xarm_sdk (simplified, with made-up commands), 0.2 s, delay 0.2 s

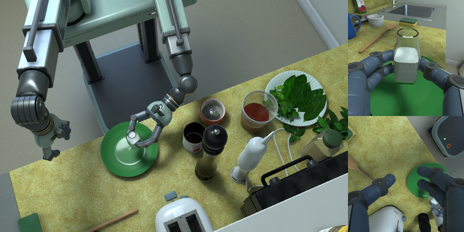R 549 -321 1155, 1 0 -100, -80 60 0, 33, tips 0 -25 145, 12 24 146, -12 25 146. L 564 -111 1011, 33 -90 -28, -94 -34 -2, 30, tips 0 24 145, 12 -23 146, -12 -23 146. Camera 985 -146 2187, -35 14 -93, 38 92 0
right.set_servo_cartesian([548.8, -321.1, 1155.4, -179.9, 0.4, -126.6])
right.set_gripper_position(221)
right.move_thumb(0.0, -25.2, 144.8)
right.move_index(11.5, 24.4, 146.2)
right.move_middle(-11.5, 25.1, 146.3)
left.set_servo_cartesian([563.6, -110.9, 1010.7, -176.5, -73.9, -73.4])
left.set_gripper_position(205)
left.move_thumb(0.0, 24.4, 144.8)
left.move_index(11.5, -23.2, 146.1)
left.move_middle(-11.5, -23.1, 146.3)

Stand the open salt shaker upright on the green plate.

right.set_servo_cartesian([548.7, -321.0, 1155.4, -179.9, 0.4, -126.6])
right.set_gripper_position(220)
right.move_thumb(0.0, -25.5, 144.9)
right.move_index(11.5, 24.5, 146.1)
right.move_middle(-11.5, 24.9, 146.2)
left.set_servo_cartesian([560.6, -137.9, 965.0, -176.3, -73.8, -73.5])
left.set_gripper_position(107)
left.move_thumb(0.0, -7.2, 130.3)
left.move_index(11.5, 3.7, 135.1)
left.move_middle(-11.5, 3.7, 135.6)
